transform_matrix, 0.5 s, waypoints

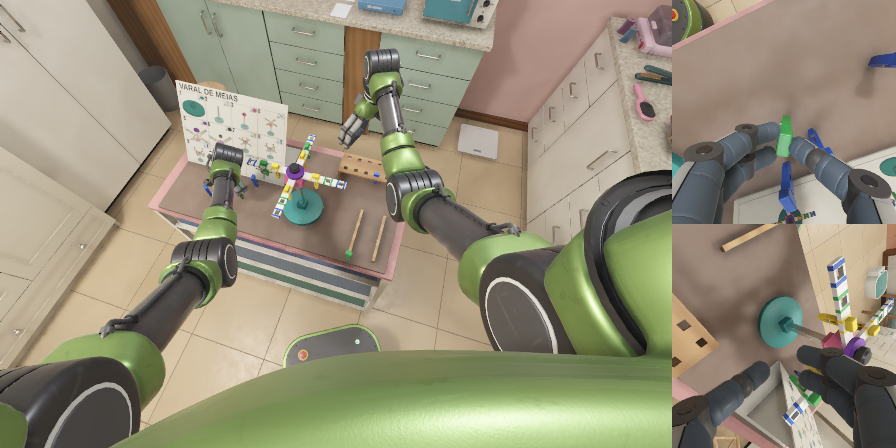R 680 -184 268, -25 54 -80, -51 62 59, 23, tips 0 -20 145, 12 19 146, -12 19 146. L 713 209 92, 0 0 -100, 85 53 0, 8, tips 0 13 145, 12 -12 147, -12 -13 147. Base. Camera 97 -14 934, 43 -10 -90, -22 -98 0
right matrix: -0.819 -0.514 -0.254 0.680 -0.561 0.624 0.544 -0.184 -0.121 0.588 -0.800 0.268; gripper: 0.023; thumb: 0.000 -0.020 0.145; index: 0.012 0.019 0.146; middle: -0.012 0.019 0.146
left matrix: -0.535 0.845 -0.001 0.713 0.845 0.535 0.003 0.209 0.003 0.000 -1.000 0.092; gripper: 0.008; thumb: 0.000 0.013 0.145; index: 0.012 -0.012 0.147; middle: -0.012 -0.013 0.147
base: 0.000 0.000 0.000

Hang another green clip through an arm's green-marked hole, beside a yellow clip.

right matrix: -0.819 -0.514 -0.254 0.680 -0.561 0.625 0.543 -0.184 -0.121 0.588 -0.800 0.269; index: 0.012 0.018 0.146
left matrix: -0.534 0.846 -0.001 0.712 0.846 0.534 0.004 0.209 0.004 0.001 -1.000 0.104; gripper: 0.000; thumb: 0.000 0.005 0.142; index: 0.012 -0.004 0.144; middle: -0.012 -0.006 0.144
